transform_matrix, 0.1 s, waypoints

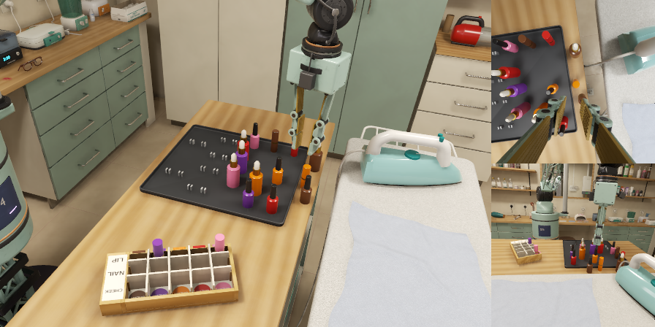R 857 327 172, -2 -2 -100, 96 -28 -1, 33. Camera 956 -569 729, -22 78 -58, 95 30 4
matrix: 0.281 0.960 -0.016 0.857 0.960 -0.281 -0.016 0.327 -0.020 -0.011 -1.000 0.172; gripper: 0.033

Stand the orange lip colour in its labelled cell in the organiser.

matrix: 0.314 0.949 -0.002 0.870 0.949 -0.314 -0.002 0.359 -0.003 -0.001 -1.000 0.150
